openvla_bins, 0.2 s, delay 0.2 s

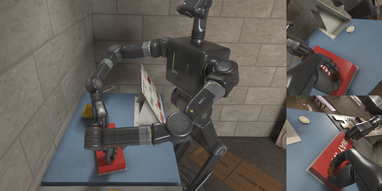R -215 160 1117, -3 87 49, 40 45 -80, 21, tips 16 28 125, 24 64 126, 7 64 126, -10 41 66, -21 39 59. L -144 278 909, -3 88 48, -20 47 -86, 22, tips 15 -27 124, 24 -64 125, 6 -64 125, -10 -40 66, -22 -40 59. Base. Camera 750, 3 -87 -49

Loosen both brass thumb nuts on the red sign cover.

128 128 129 131 69 96 8 128 129 127 128 127 128 128 127 128 128 128 127 129 128 127 128 128 128 129 69 96 11 129 115 124 127 135 126 128 133 125 128 128 126 129 128 126 128 128 128
